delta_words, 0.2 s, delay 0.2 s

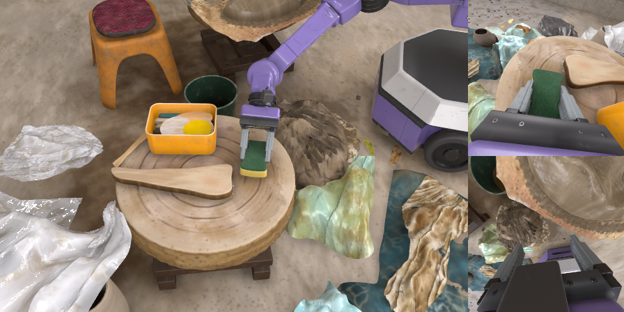R 192 642 1270, 0 100 0, 27 0 96, 94. L 49 810 743, -13 58 -81, -99 0 16, 50. Camera 1107, 0 74 68, 100 0 0

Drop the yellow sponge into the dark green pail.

R right 0 L left 2 up 59 away 14 tipaway 5 cw 11 tipright 3 close 3
